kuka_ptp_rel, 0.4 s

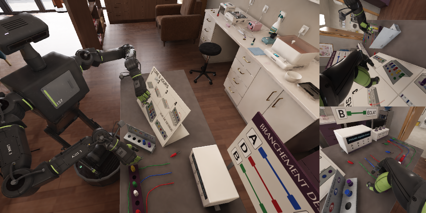R joints 72 33 -82 104 31 -70 115, 569 -45 98, 23 48 -85, 90 -44 0, 17, tips 15 24 124, 15 69 126, 6 44 74, -10 40 66, -22 40 59. L joints 48 70 -40 129 67 -61 -25, 461 242 178, 53 22 -82, -37 93 1, 24, tips 15 -20 124, 15 -74 126, 7 -43 74, -10 -40 66, -21 -39 59. Torso joints 441. Base. Camera 804 -276 842, -29 58 -76, 89 45 0

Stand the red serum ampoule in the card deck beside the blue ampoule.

R: PTP_REL {A1 0.16, A2 10.60, A3 1.79, A4 -4.27, A5 5.90, A6 13.01, A7 -8.37}
R: GRIP(17.4)
L: PTP_REL {A1 -0.05, A2 0.05, A3 0.00, A4 -0.03, A5 0.02, A6 0.09, A7 -0.05}
L: GRIP(24.2)
